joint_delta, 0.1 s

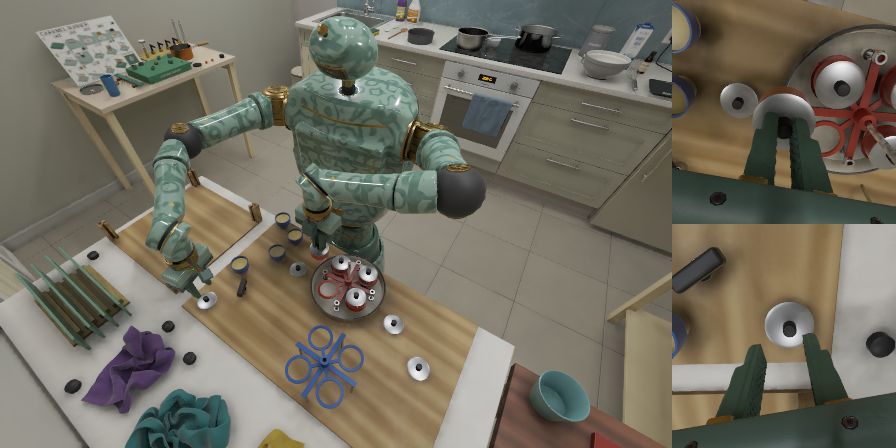R joints 102 23 -105 66 -110 95 -81, 603 -165 79, 0 0 -100, 100 8 0, 32. L joints 120 24 -108 121 127 -87 110, 376 64 138, 1 0 -100, 13 99 0, 12. Torso joints 297. Base. Camera 808 335 773, -60 -31 -74, -46 89 0

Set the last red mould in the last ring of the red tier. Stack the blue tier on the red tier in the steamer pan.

L490553492465504475426488 B500500500
